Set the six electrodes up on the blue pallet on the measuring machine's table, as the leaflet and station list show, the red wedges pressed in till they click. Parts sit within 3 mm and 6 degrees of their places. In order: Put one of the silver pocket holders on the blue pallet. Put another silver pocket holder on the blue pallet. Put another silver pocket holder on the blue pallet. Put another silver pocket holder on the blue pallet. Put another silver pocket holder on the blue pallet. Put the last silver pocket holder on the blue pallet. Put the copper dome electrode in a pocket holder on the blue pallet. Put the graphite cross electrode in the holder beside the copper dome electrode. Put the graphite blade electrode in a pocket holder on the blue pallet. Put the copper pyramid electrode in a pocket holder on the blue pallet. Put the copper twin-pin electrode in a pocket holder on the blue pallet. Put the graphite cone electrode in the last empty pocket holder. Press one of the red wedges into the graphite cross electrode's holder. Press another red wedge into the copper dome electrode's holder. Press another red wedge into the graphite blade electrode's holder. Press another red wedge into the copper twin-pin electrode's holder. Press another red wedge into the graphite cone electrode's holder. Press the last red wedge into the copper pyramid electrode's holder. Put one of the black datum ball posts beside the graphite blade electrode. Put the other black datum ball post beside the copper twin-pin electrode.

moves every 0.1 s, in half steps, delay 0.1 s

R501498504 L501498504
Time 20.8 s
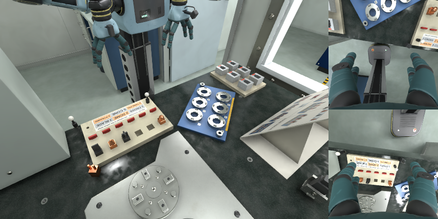C545 R450573398500600500576500565112t519434631i519566631m481566631r481434631e379522425 L515571430500600500424500435112t519566631i519434631m481434631r481566631e559535489

B502498495
B506494483
R498500500 B511488467
B516482452
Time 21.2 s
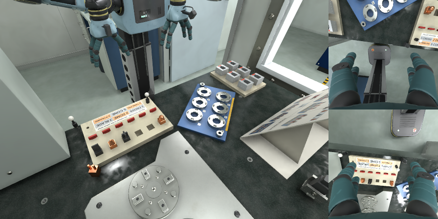C545 R446573397500600500578500563112t519434631i519566631m481566631r481434631e377522425 L512570426500600500422500437112t519566631i519434631m481434631r481566631e559535485

L495502495 B520477440
B523475433
B524474430
B523474432
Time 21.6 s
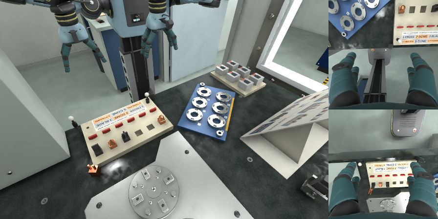C545 R422573387500600501588500548112t519434631i519566631m481566631r481434631e361522429 L492571405500600500412500452112t519566631i519434631m481434631r481566631e550535458

B520476438
B517481449
B512487463
B507493479
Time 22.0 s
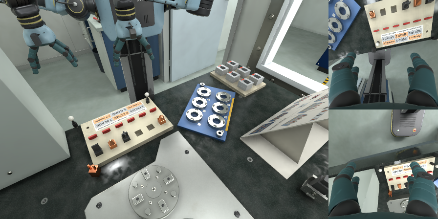C545 R398573384500600500595499532112t519434631i519566631m481566631r481434631e344522436 L470571389500600500405500468112t519566631i519434631m481434631r481566631e535535430

hold
hold
hold
hold
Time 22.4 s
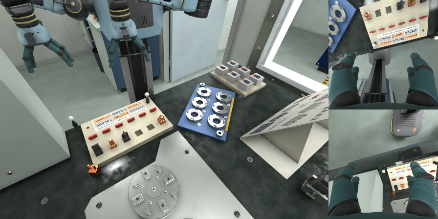C545 R396573385500600500595500530112t519434631i519566631m481566631r481434631e341522438 L468570388500600500405500470112t519566631i519434631m481434631r481566631e532535425

hold
hold
hold
hold
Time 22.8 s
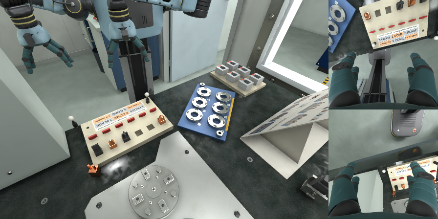C545 R395573384500600500595500530112t519434631i519566631m481566631r481434631e341522438 L467571388500600500405500470112t519566631i519434631m481434631r481566631e532535425

L524502510500492500500e524492508
L549506514500482500500t500499500i500501500m500501500r500499500e547482516
L591512523500466500500t500495502i500508503m500508503r500492503e587470535
L625520531500452500500t500496500i500505500m500505500r500495500e615482553
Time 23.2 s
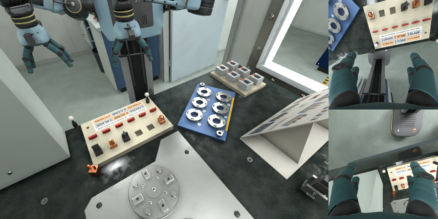C545 R395573384500600500595500530112t519434631i519566631m481566631r481434631e341522438 L472571389500600500407500464112t519565631i519435631m481435631r481566631e536534426

L649528539500444500500t500496500
L657538542502440500500t500492499i500507499m500507499r500493499
L657546542502438500500t500492502i500512503m500512503r500488503
L657556542502438500500t500498499i500503499m500503499r500497499
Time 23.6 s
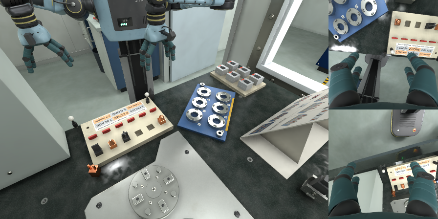C545 R396573384500600500595500530112t519434631i519566631m481566631r481434631e341522438 L498577395499600499424499435099t519558632i519442632m481442632r481558632e557533437

L656562542502438500500t500497499i500502499m500502499r500498499
L657566542502440498500t500493499i500505498m500505498r500495498
L657570542502440498500t500490500i500509499m500509499r500491499
L659570541502440498500t500492501i500512501m500512501r500488501
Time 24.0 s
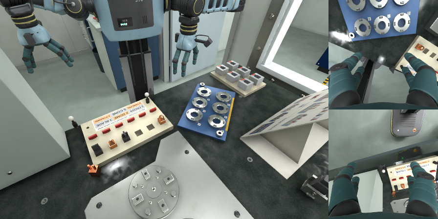C545 R396573384500600500595500530112t519434631i519566631m481566631r481434631e341522438 L525588402499600499453499412086t519551631i519449631m481449631r481551631e575540456

L659570541502438498500t500497500i500503500m500503500r500497500
L659570541502438498500t500491500i500504500m500504500r500496500
L657568542502438498500t500497499i500503499m500503499r500497499
L657564540500440498500t500496499
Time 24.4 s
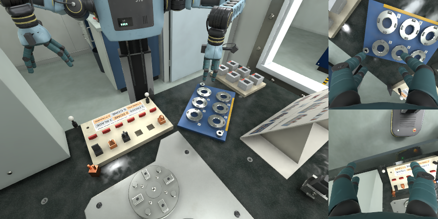C545 R396573385500600500595500530112t519434631i519566631m481566631r481434631e341522438 L553600408499600500489500401070t519542632i519456632m481456632r481544632e583545477

L657556540500440498500t500497500i500504500m500504500r500496500
L657548542500440498500i500505500m500505500r500495500
L657538542500438498500t500486499i500520498m500520498r500480498
L651530541502442498500t500495500i500508500m500508500r500492500
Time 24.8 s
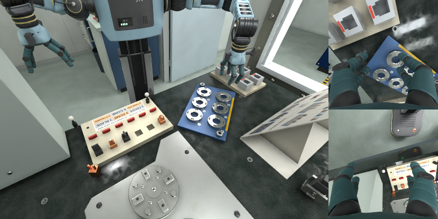C545 R396573385500600500595500530112t519434631i519566631m481566631r481434631e341522438 L580610415498600500525500403061t519538631i519461631m481461631r481539631e585547490

L624522533501452496500t500502500i500498500m500498500r500502500
L589514523499464496500
L549506514
L523500506e502492500
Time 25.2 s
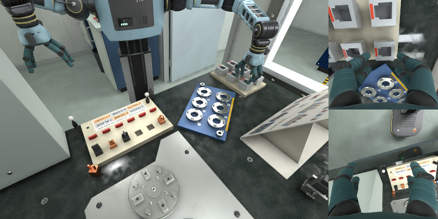C545 R396573385500600500595500530112t519434631i519566631m481566631r481434631e341522438 L601614420499600500551500414057t519537631i519464631m481464631r481536631e585547494

L507498503500498498500
hold
hold
hold
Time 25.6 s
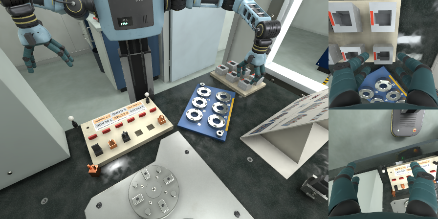C545 R396573385500600500595500530112t519434631i519566631m481566631r481434631e341522438 L602614420500600500553500415060t519538631i519462631m481462631r481538631e585546494

hold
hold
L498498502
hold
L499498504
L498498502
L498498502
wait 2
L503508504500498500500
L505520507
L507534507500496500500
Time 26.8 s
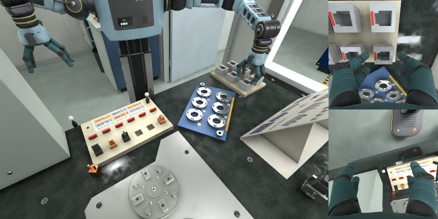C545 R396573385500600500595500530112t519434631i519566631m481566631r481434631e341522438 L602614421500600500553500415060t519538631i519462631m481462631r481538631e585546494

L505540507
L503538506
L501530504
L498520502
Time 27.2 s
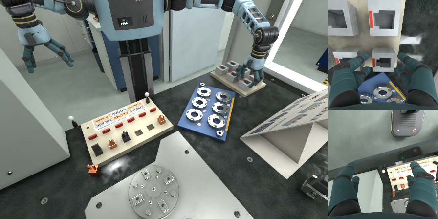C545 R396573385500600500595500530112t519434631i519566631m481566631r481434631e341522438 L604621421500600500554500416060t519538631i519462631m481462631r481538631e585547493

hold
hold
Lt500494500i500506500m500506500r500494500
Lt500488500i500512500m500512500r500488500
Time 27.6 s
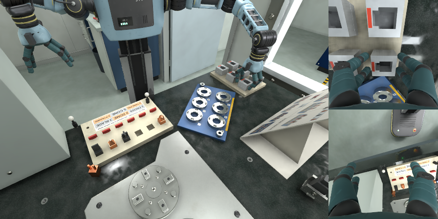C545 R396573385500600500595500530112t519434631i519566631m481566631r481434631e341522438 L604624422500600500554500416060t519538631i519462631m481462631r481538631e585548493

Lt500488500i500512500m500512500r500488500
Lt500498499i500504499m500504499r500496499
Lt500492497i500515496m500515496r500486496
Lt500483495i500528491m500527491r500473492
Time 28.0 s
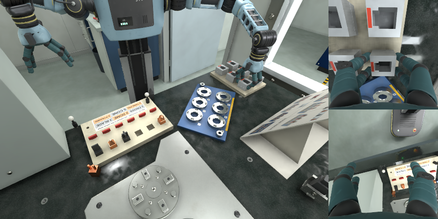C545 R396573385500600500595500530112t519434631i519566631m481566631r481434631e341522438 L604624421500600500554500416048t519532631i519468631m481468631r481532631e585548493

Lt500480494i500532489m500531489r500469489
hold
hold
L498460502
L496426499500504500500r500470490
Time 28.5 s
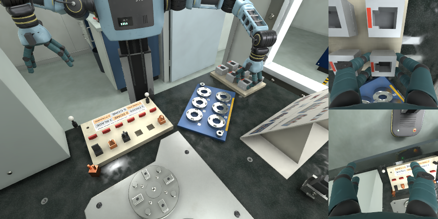C545 R396573385500600500595500530112t519434631i519566631m481566631r481434631e341522438 L604624422500600500554500416045t519530630i519469631m481470631r481530631e585548493

L485410484500522500500
L468422465500544500500
L444450437500578500500
L424476414500604500500
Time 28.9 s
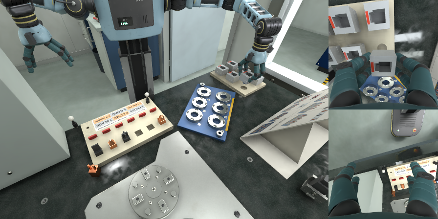C545 R396573385500600500595500530112t519434631i519566631m481566631r481434631e341522438 L600610418500600500540500408045t519530630i519469631m481470631r481530631e585546493

L412492402500620500500e494502406
L409496398500624500500e486500399
L409496400500626500500
L409494400498628500500
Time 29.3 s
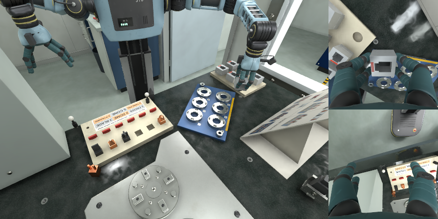C545 R396573384500600500595500530112t519434631i519566631m481566631r481434631e341522438 L586609400500600501469500405045t519530630i519469631m481470631r481530631e584546479

L409496400498628500500
L409496398498626500500
L409498398498626500500
L409498400498626500500
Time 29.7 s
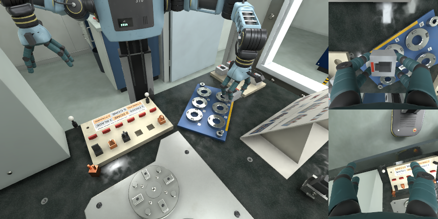C545 R396573384500600500595500530112t519434631i519566631m481566631r481434631e341522438 L570608382500600501411500455045t519530630i519469631m481470631r481530631e577547460

L412500406498622500500
L420506413498612500500
L442520437498584500500
L465530461498552500500
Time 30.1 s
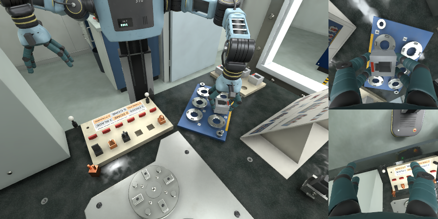C545 R396573384500600500595500530112t519434631i519566631m481566631r481434631e341522438 L555609365500600501403500526045t519530630i519469631m481470631r481530631e565548443

L485526484498524500500
L495514497
L500504502
hold
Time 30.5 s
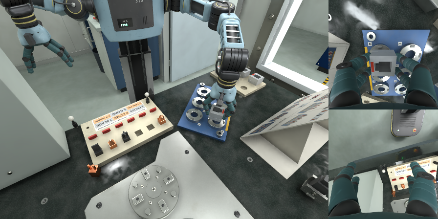C545 R396573384500600500595500530112t519434631i519566631m481566631r481434631e341522438 L551614361500600501409500541045t519530630i519469631m481470631r481530631e558550437

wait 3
L501498504
hold
L503498504
hold
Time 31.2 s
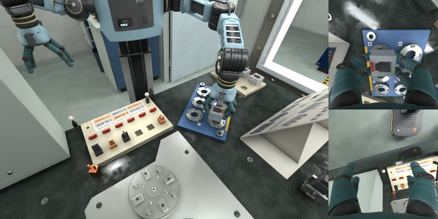C545 R396573384500600500595500530112t519434631i519566631m481566631r481434631e341522438 L552614361500600500409500541045t519530630i519469631m481470631r481530631e559551438

L501498504
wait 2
L511500504500500498500
L517504505502498498500
L517508505
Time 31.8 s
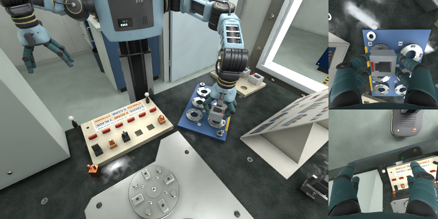C545 R396573384500600500595500530112t519434631i519566631m481566631r481434631e341522438 L552614362500600500409500541045t519530630i519469631m481470631r481530631e559551438

L509512505
L503516504
L501520504
L500520502
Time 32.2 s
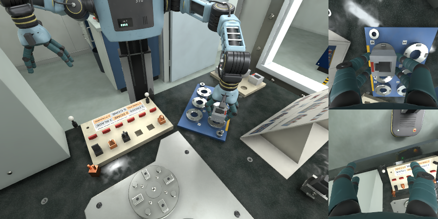C545 R396573384500600500595500530112t519434631i519566631m481566631r481434631e341522438 L554616362501600501408500540045t519530630i519469631m481470631r481530631e558552437

L500520502
L501516504
L501512504
hold
